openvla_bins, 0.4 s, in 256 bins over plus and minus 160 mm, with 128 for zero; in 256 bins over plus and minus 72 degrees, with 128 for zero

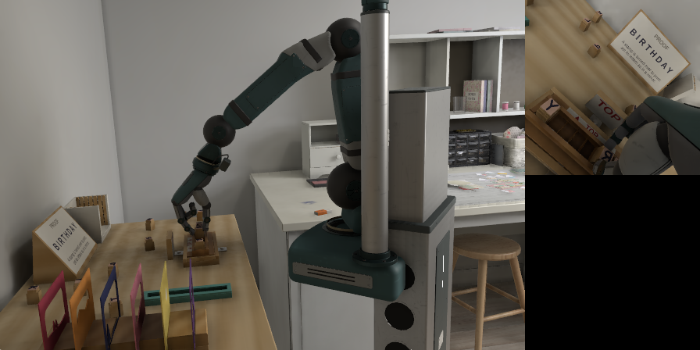R -156 126 1125, 25 94 24, -96 27 -7, 8, tips 15 29 124, 16 61 125, 7 45 64. Base. Camera 1204, -4 -98 -19

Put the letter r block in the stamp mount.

128 128 128 128 128 128 36 128 121 129 128 136 129 128 128 128 128 128 128
